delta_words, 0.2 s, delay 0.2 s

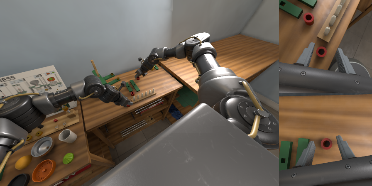R -11 546 672, -38 84 39, 72 0 70, 52. L -77 529 375, 39 84 38, 69 0 -72, 52. Camera 592, 0 76 65, 100 0 0

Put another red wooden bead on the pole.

R down 27 close 34 L right 0
